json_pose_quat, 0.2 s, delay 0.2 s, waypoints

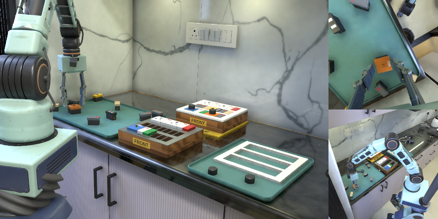R 535 111 52, 0 0 -100, -70 72 0, 56. Base. Camera -719 -489 421, 94 18 -28, 19 -98 3
{"arm": {"position": [0.535, 0.111, 0.052], "rotation": [0.000, -0.375, 0.927, -0.002], "gripper": 0.056}, "base": [0.000, 0.000, 0.000]}

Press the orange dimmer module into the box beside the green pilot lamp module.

{"arm": {"position": [0.535, 0.111, 0.049]}}
